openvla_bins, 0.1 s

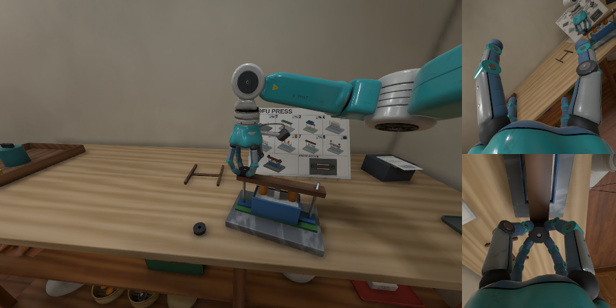R 38 41 419, 0 91 41, -91 17 -37, 27, tips 0 -20 123, 21 0 123, 0 20 123, -20 0 123. L -411 -15 -40, 38 -31 87, 93 11 -36, 126, tips 0 73 123, 73 0 123, 0 -73 123, -73 0 123. Base. Head -31 24. Camera 360, 0 -91 -41

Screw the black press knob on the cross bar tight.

128 128 128 128 126 127 24 128 124 130 134 128 131 128 134 131 122 128 131 128 128 128 128 128 128 255 128 128 128 128 128 128 128 128 128 128 128 128 128 128 128 128 128
